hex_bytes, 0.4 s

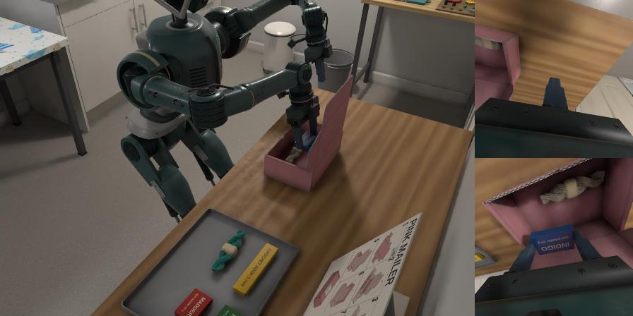R 208 762 1037, 19 97 -16, 61 1 79, 73. L 288 708 1317, 23 96 -14, 52 0 85, 0. Base. Camera 1682, 0 63 78, 100 0 0

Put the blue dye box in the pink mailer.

70EB8485A7A67F46F763A800800800800800800FFF800800800
